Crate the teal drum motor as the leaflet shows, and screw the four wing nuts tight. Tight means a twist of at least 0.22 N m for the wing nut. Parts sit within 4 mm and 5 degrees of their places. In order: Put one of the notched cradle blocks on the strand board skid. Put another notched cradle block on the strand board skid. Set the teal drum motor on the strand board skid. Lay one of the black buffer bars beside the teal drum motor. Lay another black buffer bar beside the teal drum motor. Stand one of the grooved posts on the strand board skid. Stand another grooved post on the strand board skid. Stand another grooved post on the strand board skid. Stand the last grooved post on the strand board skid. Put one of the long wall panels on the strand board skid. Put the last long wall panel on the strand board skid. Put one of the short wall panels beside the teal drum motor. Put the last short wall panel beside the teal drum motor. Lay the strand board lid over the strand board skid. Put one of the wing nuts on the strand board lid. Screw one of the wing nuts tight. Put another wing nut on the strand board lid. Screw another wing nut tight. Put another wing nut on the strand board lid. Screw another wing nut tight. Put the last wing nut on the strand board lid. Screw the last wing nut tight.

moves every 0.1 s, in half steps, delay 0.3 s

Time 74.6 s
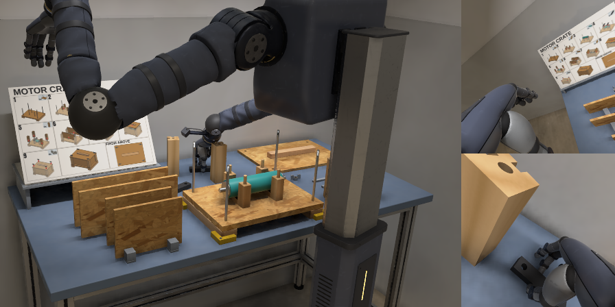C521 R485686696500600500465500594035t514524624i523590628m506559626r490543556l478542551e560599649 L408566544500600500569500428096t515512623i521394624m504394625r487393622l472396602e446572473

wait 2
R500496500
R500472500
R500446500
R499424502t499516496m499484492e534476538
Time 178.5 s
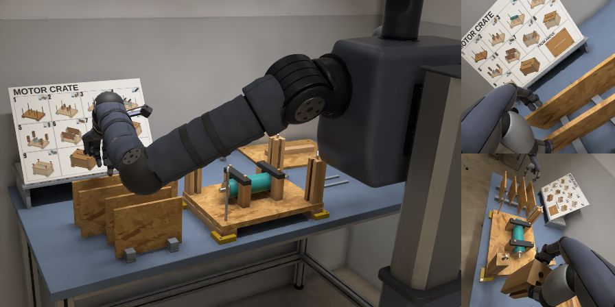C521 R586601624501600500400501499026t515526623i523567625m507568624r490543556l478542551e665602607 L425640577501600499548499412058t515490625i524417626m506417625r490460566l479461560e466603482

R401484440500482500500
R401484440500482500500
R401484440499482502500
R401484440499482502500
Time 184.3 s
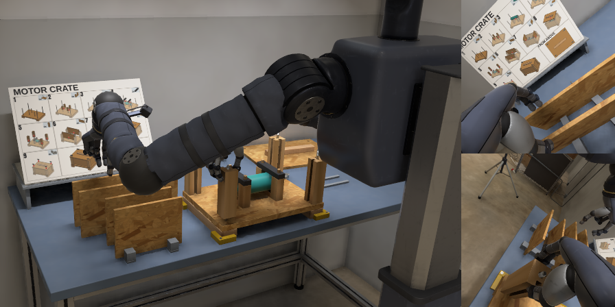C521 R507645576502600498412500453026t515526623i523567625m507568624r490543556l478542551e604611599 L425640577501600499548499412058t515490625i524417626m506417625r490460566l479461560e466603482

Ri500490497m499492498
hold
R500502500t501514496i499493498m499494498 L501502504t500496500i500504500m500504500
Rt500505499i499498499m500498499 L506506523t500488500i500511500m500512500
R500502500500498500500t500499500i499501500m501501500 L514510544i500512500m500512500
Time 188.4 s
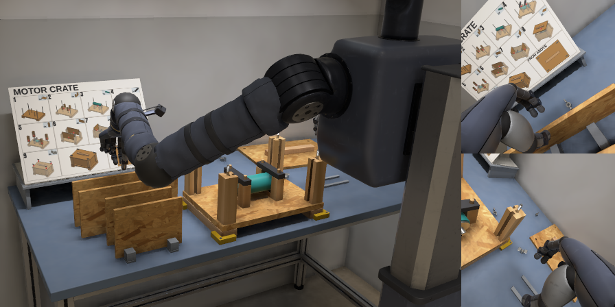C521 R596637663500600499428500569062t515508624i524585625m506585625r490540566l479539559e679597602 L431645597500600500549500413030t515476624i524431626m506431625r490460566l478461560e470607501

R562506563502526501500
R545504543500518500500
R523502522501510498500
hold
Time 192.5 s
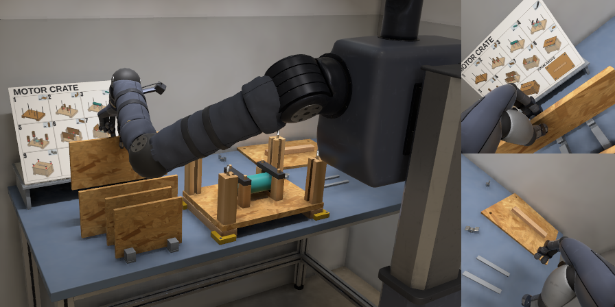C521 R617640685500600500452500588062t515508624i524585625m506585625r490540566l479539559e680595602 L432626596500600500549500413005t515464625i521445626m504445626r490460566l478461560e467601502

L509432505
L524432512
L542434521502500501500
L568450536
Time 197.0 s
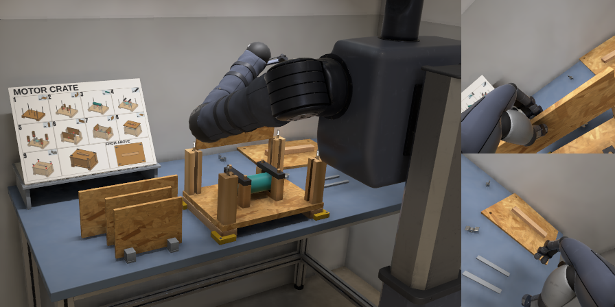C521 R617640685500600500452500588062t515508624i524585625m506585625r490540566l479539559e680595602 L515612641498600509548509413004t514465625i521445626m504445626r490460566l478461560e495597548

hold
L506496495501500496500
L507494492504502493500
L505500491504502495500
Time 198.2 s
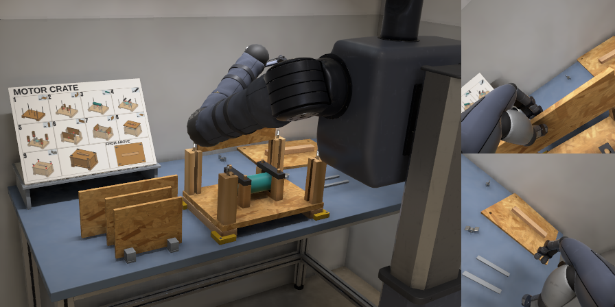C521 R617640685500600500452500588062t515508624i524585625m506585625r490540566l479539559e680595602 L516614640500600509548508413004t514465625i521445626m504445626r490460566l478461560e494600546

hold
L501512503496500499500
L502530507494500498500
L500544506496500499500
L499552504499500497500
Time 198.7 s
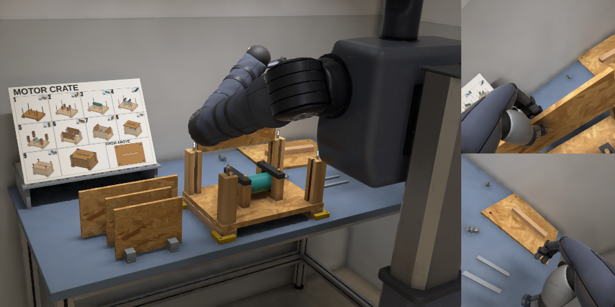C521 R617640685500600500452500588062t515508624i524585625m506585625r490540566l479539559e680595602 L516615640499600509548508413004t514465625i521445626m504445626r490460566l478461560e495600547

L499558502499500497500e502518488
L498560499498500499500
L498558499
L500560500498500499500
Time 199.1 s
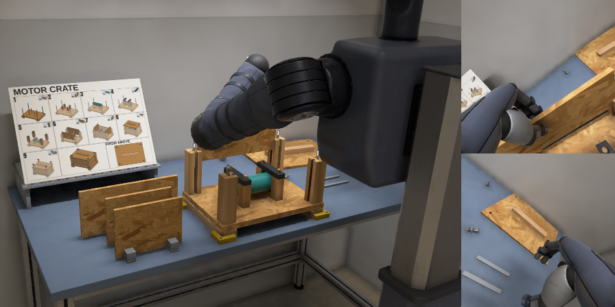C521 R617640685500600500452500588062t515508624i524585625m506585625r490540566l479539559e680595602 L516625641501600506548505412004t514465625i521445626m504445626r490460566l478461560e496603545

L499558502
L500556500
L500542500
L501528498
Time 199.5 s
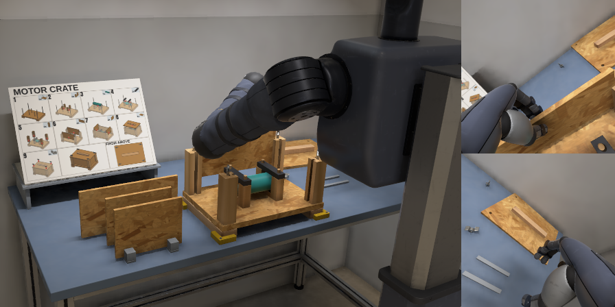C521 R617640685500600500452500588062t515508624i524585625m506585625r490540566l479539559e680595602 L516639641501600504548503412004t514465625i521445626m504445626r490460566l478461560e498608543

hold
L501502498
hold
hold
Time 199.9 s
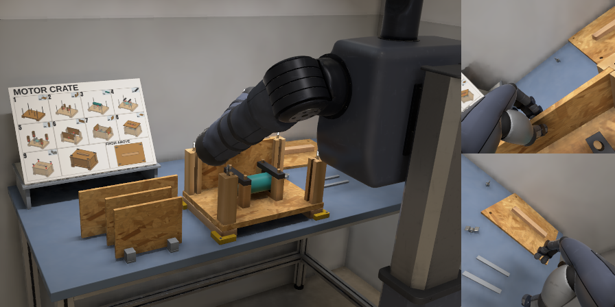C521 R617640685500600500452500588062t515508624i524585625m506585625r490540566l479539559e680595602 L515647641501600504548503412004t514465625i521445626m504445626r490460566l478461560e499610542

L500500500t499497499i500501499m500500499
Lt500499500i500501500m500500499
Lt500501500i500499500m500499500
Lt500502500i500499500m500499500
Lt500503499i499497499m500497500
Lt500504500i499496500m499496500
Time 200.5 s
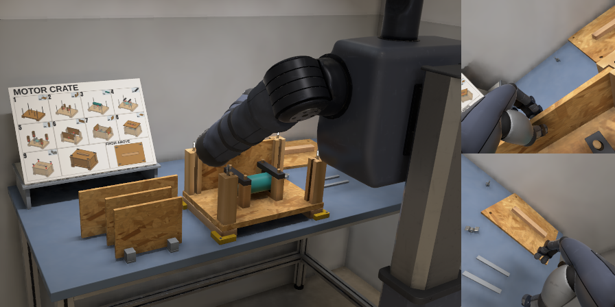C521 R617640685500600500452500588062t515508624i524585625m506585625r490540566l479539559e680595602 L515647641501600505548504412007t514466625i521444626m503444626r490460566l478461560e499610542

Lt500510500i500488500m500489500
Lt500510500i502487500m502487500
hold
Li502496500m502496500
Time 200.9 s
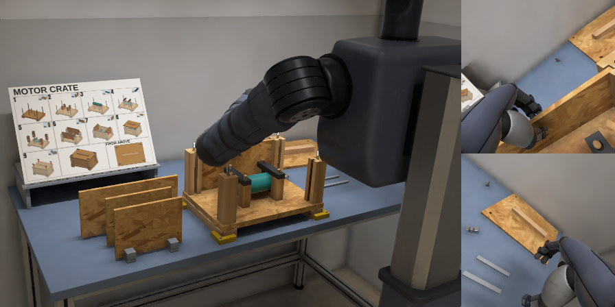C521 R617640685500600500452500588062t515508624i524585625m506585625r490540566l479539559e680595602 L516647641501600505548503412018t514471625i520438626m503438626r490460566l478461560e499610542

Li502499500
Lt501500500
hold
Lm501500500
hold
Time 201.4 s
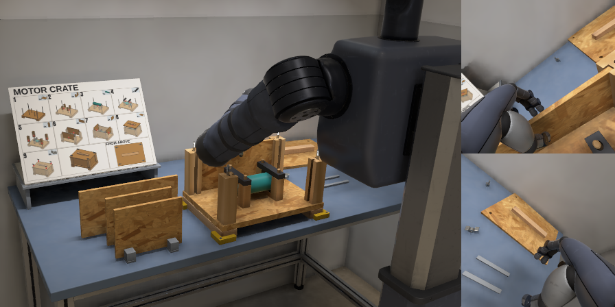C521 R617640685500600500452500588062t515508624i524585625m506585625r490540566l479539559e680595602 L516647641501600505548503412034t515478625i524429626m506429626r490460566l478461560e499610542

hold
L500494500
L500472500
L498444499
L492426493498500499500e478470510
L480422483
L451440462
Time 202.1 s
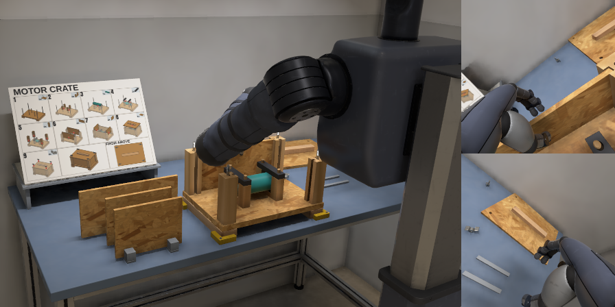C521 R617640685500600500452500588062t515508624i524585625m506585625r490540566l479539559e680595602 L516643641501600505548504412034t515478625i524429626m507429626r490460566l478461560e498609543

L426468441
L411488429498498499500
L408498425
L407500427498500499500e440498423
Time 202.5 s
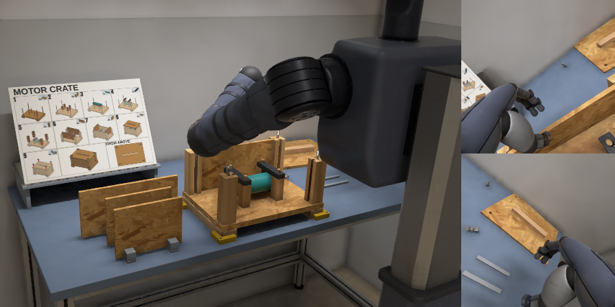C521 R617640685500600500452500588062t515508624i524585625m506585625r490540566l479539559e680595602 L508629636501600504548503412034t515478625i524429626m507429626r490460566l478461560e489605538

L409500428496500501500e443492420
L410500426e450490419
L410502426e456488417
L407500427
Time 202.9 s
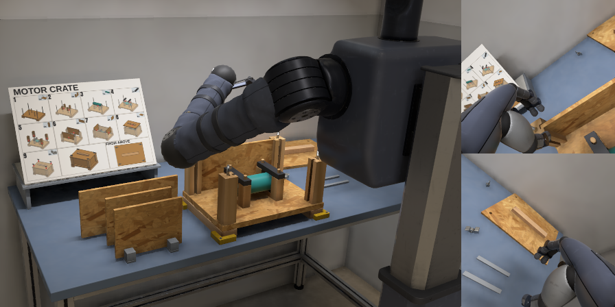C521 R617640684500600500452500588062t515508624i524585625m506585625r490540566l479539559e680595602 L488628620501600503548502413034t515478625i524429626m507429626r490460566l478461560e476606521

L407500427498498499500
L408500425
L407502427497500501500
L411508430497500501500
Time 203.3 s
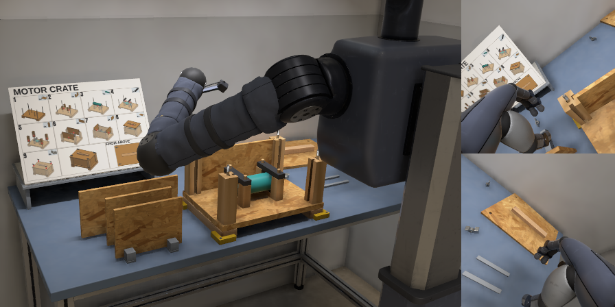C521 R617639684500600500452500588062t515508624i524585625m506585625r490540566l479539559e680595602 L468629604501600502549501413034t515478625i524429626m507429626r490460566l478461560e467603502

L418520435
L438542449
L458562466498498499500
L478564483
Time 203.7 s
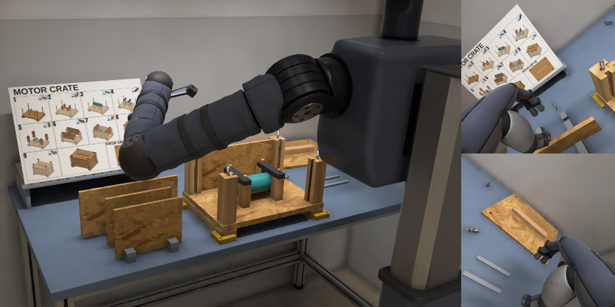C521 R617640684500600500452500588062t515508624i524585625m506585625r490540566l479539559e680595602 L448630588500600500549500413034t515478625i524429626m507429626r490460566l478461560e463598486

L492556493
L499534497
hold
hold
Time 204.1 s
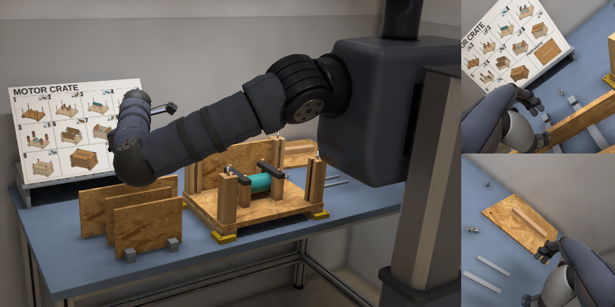C521 R617640684500600500452500588062t515508624i524585625m506585625r490540566l479539559e680595602 L440642581501600499550499413034t515478625i524429626m507429626r490460566l478461560e464600481

hold
L500518500501500503500
L500536500
L503544499
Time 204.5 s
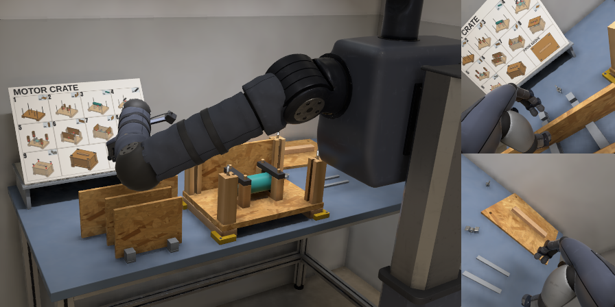C521 R617640684500600500452500588062t515508624i524585625m506585625r490540566l479539559e680595602 L440645581501600499550499413034t515478625i524429626m507429626r490460566l478461560e465600481

L503540499
L500538500
L500534500
L500520500e500500500
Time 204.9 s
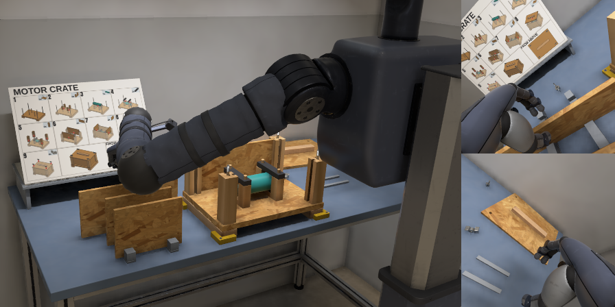C521 R617640684500600500452500588062t515508624i524585625m506585625r490540566l479539559e680595602 L441652581500600500550500413034t515478625i524429626m507429626r490460566l478461560e466603481

hold
hold
hold
Lt500491501i498504501m498504501
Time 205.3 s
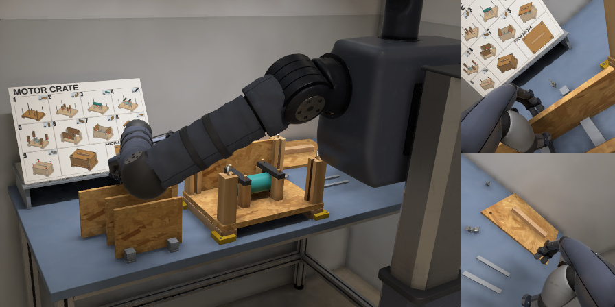C521 R617640685500600500452500588062t515508624i524585625m506585625r490540566l479539559e680595602 L440658581500600500550500413034t515478625i524429626m507429626r490460566l478461560e467604481

hold
Lt500490500i499504500m498504501
Lt501489499i500504500m499504501
Li500504500m499505500
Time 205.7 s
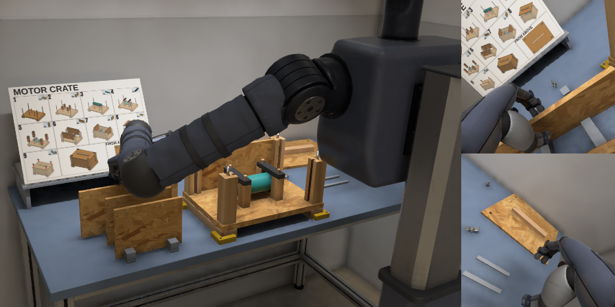C521 R617640684500600500452500588062t515508624i524585625m506585625r490540566l479539559e680595602 L440658581500600500550500413025t515472626i522431627m505432627r490460566l478461560e467604481

Li500504500m500506500
Li499504500m500506499
Li499504500m500507499
Li499504500m500507498
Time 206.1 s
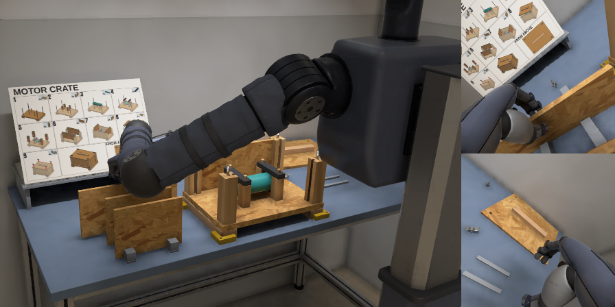C521 R617640684500600500452500588062t515508624i524585625m506585625r490540566l479539559e680595602 L440658581500600500550500413010t516462625i522436626m504437627r490460566l478461560e467604481

Lt500498498i500505499m500508497
Lt499498499i500506499m500509496
Lt498496498
L500496500t499491497i499505499
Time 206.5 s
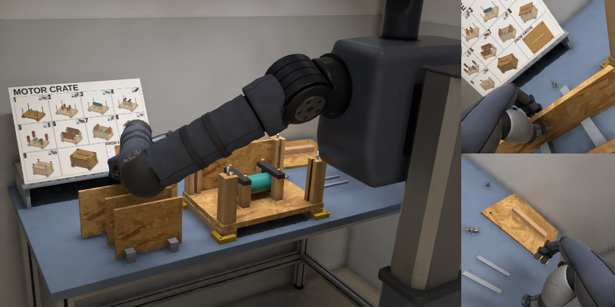C521 R617640684500600500452500588062t515508624i524585625m506585625r490540566l479539559e680595602 L440658581500600500550500413007t516463625i521441626m504442627r490460566l478461560e467604481

L500476500t499487496i499507498m501506497
L500454500
L500440500
L504436499t498494499i501501499
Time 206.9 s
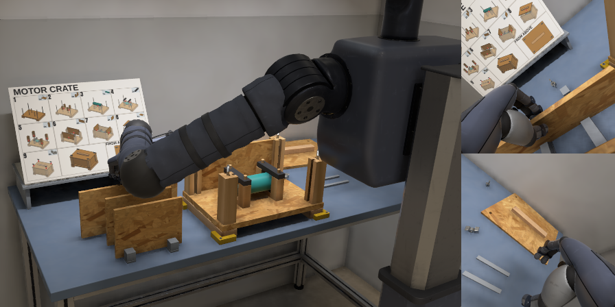C521 R617640685500600500452500588062t515508624i524585625m506585625r490540566l479539559e680595602 L440656581500600500550500413005t515464625i521444626m503445626r490460566l478461560e466603481

L508432500t498491498
L516430503t498489498
L534430504t499486497i500504499
L555432506502502501500t499484495i499507498
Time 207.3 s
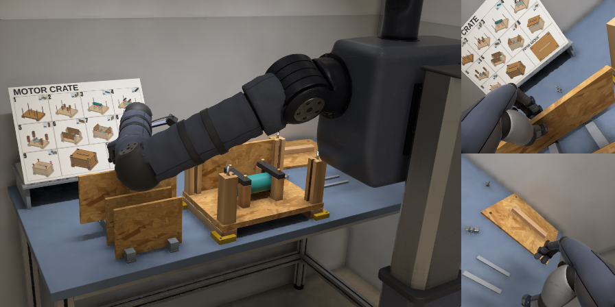C521 R617640684500600500452500588062t515508624i524585625m506585625r490540566l479539559e680595602 L441643581500600500550500413005t514465625i522444626m503445626r490460566l478461560e464599480

L576440511
L595450513502500501500
L607458514
L610464515501500503500
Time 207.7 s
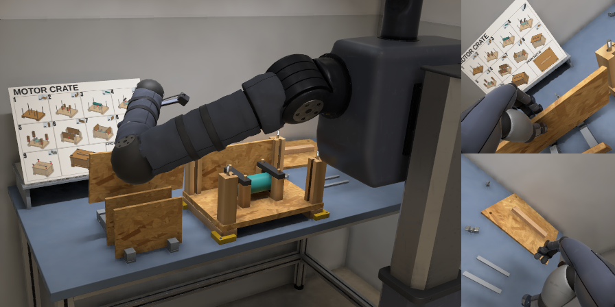C521 R617640684500600500452500588062t515508624i524585625m506585625r490540566l479539559e680595602 L452629583499600501549502413004t514463626i522443626m503444626r490460566l478461560e463597482

L610464517
L608462515502500501500
L610462515
L610462515502502501500
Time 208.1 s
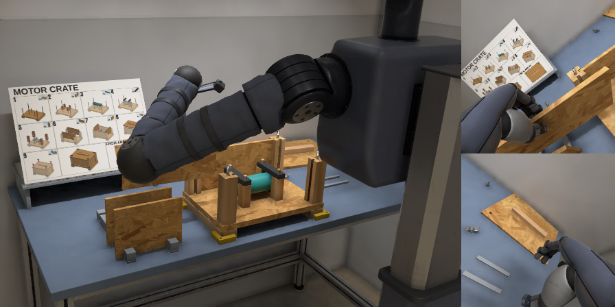C521 R617640685500600500452500588062t515508624i524585625m506585625r490540566l479539559e680595602 L476621586497600503550504413004t514463625i521443626m503444626r490460566l478461560e465601491

L610462515e527508590
L608462515502500501500e534502599
L610462515502500501500e531482602
L610462515502500501500e521448603
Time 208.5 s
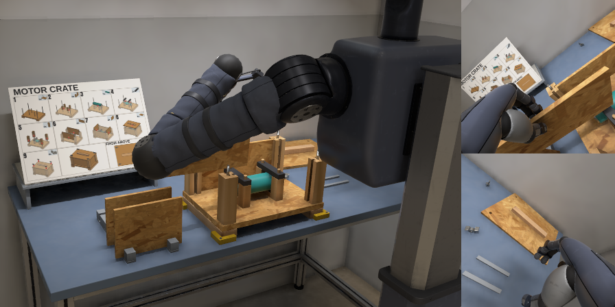C521 R617640685500600500452500588062t515508624i524585625m506585625r490540566l479539559e680595602 L500613589497600505549505413004t514463625i521443626m503444626r490460566l478461560e470604509

L610462515502500501500e517424601
L608466515e526412600
L599486512502500501500e535428584
L585510510e535450563
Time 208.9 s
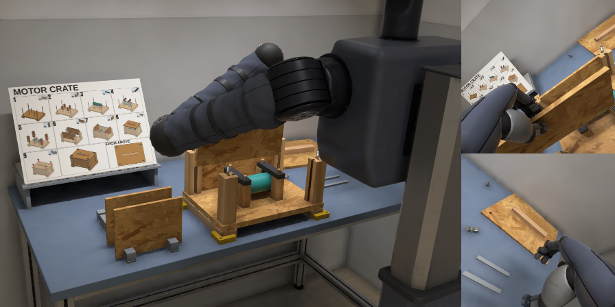C521 R617640685500600500453500588062t515508624i524585625m506585625r490540566l479539559e680595602 L524605593496600507549508413004t514463625i521443626m503444626r490460566l478461560e476594531

L553532506e519468533
L518542502e502482507
L501530498
hold
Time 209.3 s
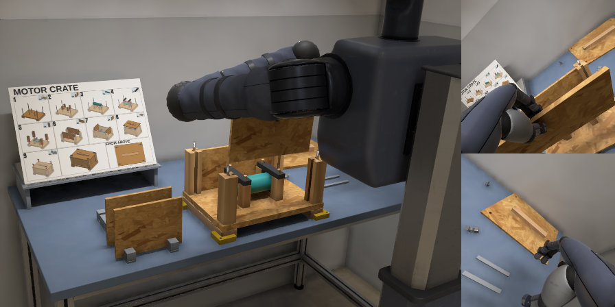C521 R617640685500600500453500588062t515508624i524585625m506585625r490540566l479539559e680595602 L542606595495600508549509413004t514463625i521443626m503444626r490460566l478461560e482582545

L500500500500502500500
L502498501
L500496500
L498490499e496488501
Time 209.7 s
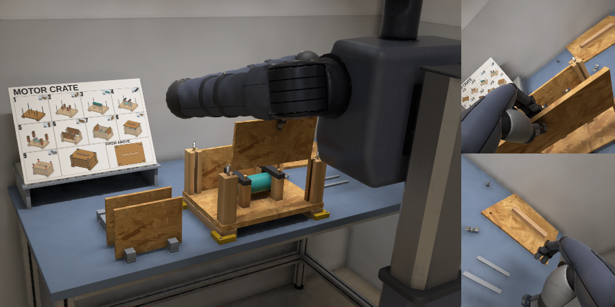C521 R617639684500600500452500588062t515508624i524585625m506585625r490540566l479539559e680595602 L542610595496600508549509413004t514463625i521443626m503444626r490460566l478461560e481582545

L498484499e498476506
L501488498e497484503
Le499494502
hold
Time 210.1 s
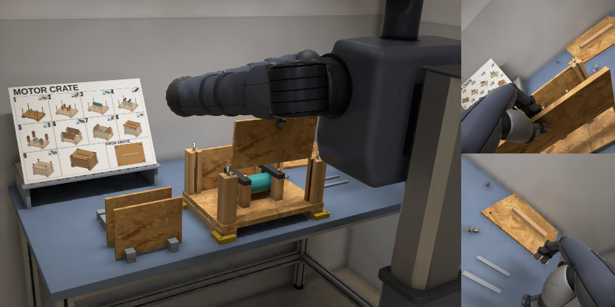C521 R617640685500600500452500588062t515508624i524585625m506585625r490540566l479539559e680595602 L542609595495600508549509413004t514463625i521443626m503444626r490460566l478461560e481580545

hold
L501502496504502495500e492498491
L502504494505504491500e482496484
L500508492505506491500e481494481
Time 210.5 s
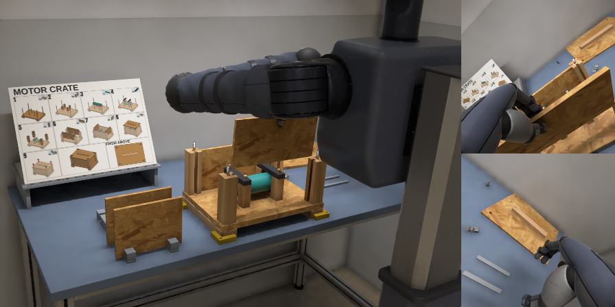C521 R617640685500600500452500588062t515508624i524585625m506585625r490540566l479539559e680595602 L542608595495600508549509413004t514462625i521443626m503444626r490460566l478461560e481579545

L500508492505504491500e483494482
L501510496504502495500e489500488
L501512498e495504494
L496510499
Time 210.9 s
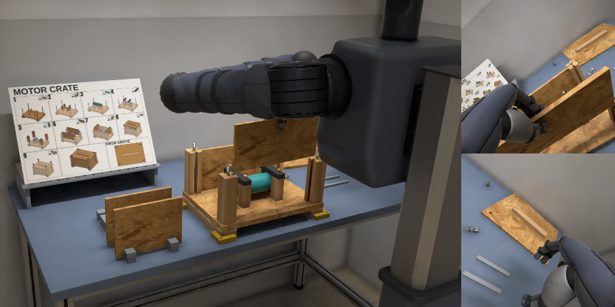C521 R617640685500600500452500588062t515508624i524585625m506585625r490540566l479539559e680595602 L542610594502599511546509412004t514462625i521443626m503444626r490460566l478461560e477578542

L495508496
L499510497499500502500
L502508501497500503500
L504504501497500503500
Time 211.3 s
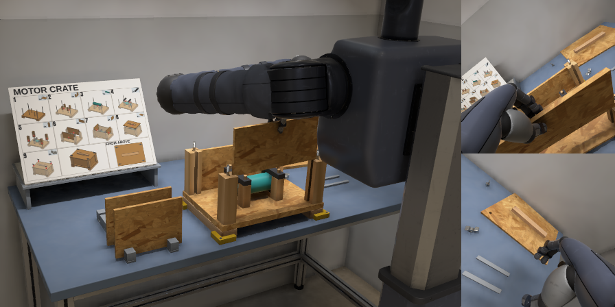C521 R617640685500600500452500588062t515508624i524585625m506585625r490540566l479539559e680595602 L542613594503599512546509412004t514462625i521443626m503444626r490460566l478461560e476579540

hold
hold
hold
L496494499499500502500
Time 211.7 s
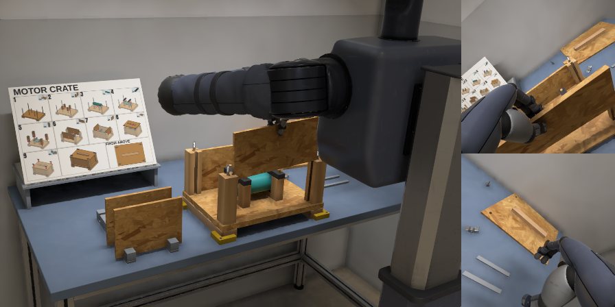C521 R617640685500600500452500588062t515508624i524585625m506585625r490540566l479539559e680595602 L542614594501599510546509412004t513462625i521443626m503444626r490460566l478461560e477579541

L494490500499498504500
L496492501499498504500
L498500499499500504500
L502504501496500505500
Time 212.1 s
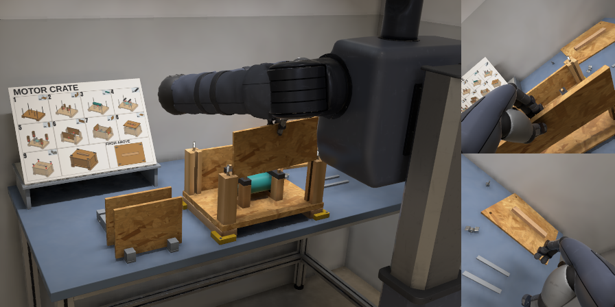C521 R617640684500600500452500588062t515508624i524585625m506585625r490540566l479539559e680595602 L541613594499600510546509412004t513462625i521443626m503444626r490460566l478461560e477579542

L504506501
L502504501499500504500
L500500500
L500498500500500500500
